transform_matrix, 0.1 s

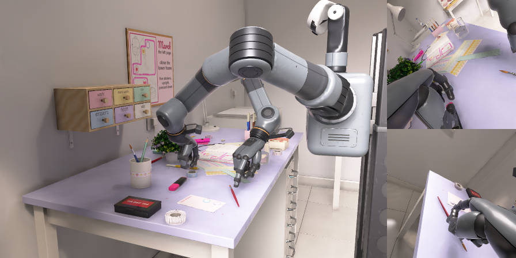R 303 165 37, 4 7 -100, 56 82 8, 0, tips 35 77 95, 29 110 121, 6 40 65, -13 38 59. L 503 155 58, 2 2 -100, 4 100 2, 0, tips 17 -35 108, 25 -58 109, 6 -44 75, -13 -40 67. Base. Camera 155 1147 376, 31 -94 -17, -95 -31 -2
right matrix: -0.827 0.560 0.041 0.303 0.561 0.824 0.073 0.165 0.007 0.084 -0.996 0.037; gripper: 0.000; thumb: 0.035 0.077 0.095; index: 0.029 0.110 0.121; middle: 0.006 0.040 0.065; ring: -0.013 0.038 0.059
left matrix: -0.999 0.039 0.017 0.503 0.039 0.999 0.017 0.155 -0.016 0.017 -1.000 0.058; gripper: 0.000; thumb: 0.017 -0.035 0.108; index: 0.025 -0.058 0.109; middle: 0.006 -0.044 0.075; ring: -0.013 -0.040 0.067
base: 0.000 0.000 0.000

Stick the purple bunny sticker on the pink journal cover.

right matrix: -0.827 0.560 0.041 0.303 0.562 0.824 0.072 0.165 0.006 0.083 -0.997 0.037; index: 0.030 0.110 0.121
left matrix: -0.999 0.034 0.010 0.480 0.034 0.999 0.015 0.199 -0.010 0.016 -1.000 0.054
